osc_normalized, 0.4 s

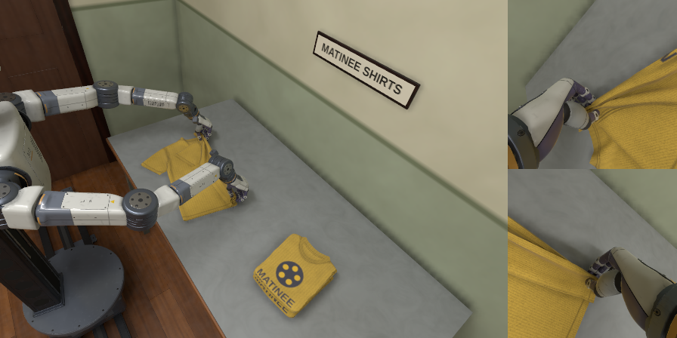R 752 -195 32, -19 0 -98, 98 0 -19, 2, tips 16 40 123, 21 58 125, 4 55 125, -12 52 121, -27 54 109. L 753 198 32, -19 -1 -98, -98 0 19, 4, tips 17 -40 122, 21 -59 125, 4 -58 124, -13 -56 122, -28 -57 109. Base. Camera 391 -936 1026, 36 60 -71, 89 -44 8

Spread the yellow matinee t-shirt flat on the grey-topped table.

[0.043, -0.002, -0.024, 0.002, 0.037, 0.000, 1.00, 0.000, 0.000, 0.000, 0.000, 0.000, 0.000, 0.000, 0.000, 0.000, 0.000, 0.000, 0.000, 0.000, 0.000, 0.000, 0.047, 0.004, -0.025, 0.002, 0.020, -0.002, 1.00, 0.000, 0.000, 0.000, 0.000, 0.000, 0.000, 0.000, 0.000, 0.000, 0.000, 0.000, 0.000, 0.000, 0.000, 0.000, 0.000, 0.000, 0.000]
